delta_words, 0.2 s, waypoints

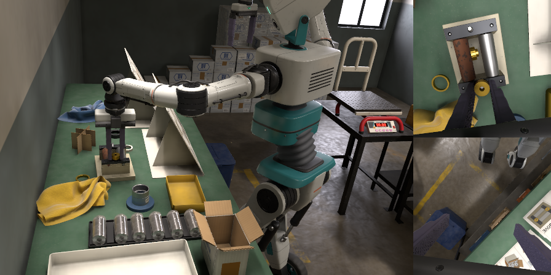R 186 372 1817, 0 100 0, -69 0 -73, 128. L -255 678 1223, 0 100 -1, 97 0 25, 28. Base. Camera 769, 4 43 90, 100 -9 0

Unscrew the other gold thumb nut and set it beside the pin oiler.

R left 1 L left 2 down 1 away 2 ccw 30 tipleft 1 close 28 B500500500
